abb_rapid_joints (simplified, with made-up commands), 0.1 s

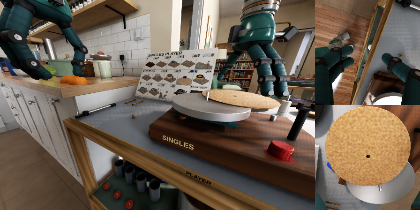R joints 100 74 -62 114 -83 93 67, 470 -210 134, 3 2 -100, -100 7 -3, 126, tips 0 -99 128, 12 98 132, -12 98 131. L joints 108 77 -63 122 -74 95 55, 416 196 176, 0 0 -100, 96 -28 0, 50, tips 0 34 145, 12 -33 147, -12 -32 147. Torso joints 407. Base. Head 0 19. Camera 192 0 177, 95 0 -32, 0 -100 0
T_ROB_R: MoveAbsJ [99.6,74.0,-61.7,113.6,-83.4,92.9,67.5], v10, fine, tool0;
T_ROB_R: g_MoveTo 126.1;
T_ROB_R: Set_thumb [0.0,-98.7,128.4];
T_ROB_R: Set_index [11.5,97.8,131.5];
T_ROB_R: Set_middle [-11.5,97.8,131.5];
T_ROB_L: MoveAbsJ [107.5,76.9,-62.8,122.0,-74.4,95.4,55.3], v10, fine, tool0;
T_ROB_L: g_MoveTo 49.8;
T_ROB_L: Set_thumb [0.0,34.4,145.2];
T_ROB_L: Set_index [11.5,-32.7,146.6];
T_ROB_L: Set_middle [-11.5,-32.4,146.6];
Set_torso [406.5];
Set_base [0.0,0.0,0.0];
Set_head [-0.1,18.8];

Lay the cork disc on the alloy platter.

T_ROB_R: MoveAbsJ [97.6,73.8,-62.5,114.1,-85.3,91.1,67.5], v150, fine, tool0;
T_ROB_R: Set_thumb [0.0,-99.0,128.2];
T_ROB_R: Set_index [11.5,98.2,131.2];
T_ROB_R: Set_middle [-11.5,98.6,131.3];
T_ROB_L: g_MoveTo 50.5;
T_ROB_L: Set_thumb [0.0,34.7,145.2];
T_ROB_L: Set_index [11.5,-33.2,146.3];
T_ROB_L: Set_middle [-11.5,-32.2,146.2];
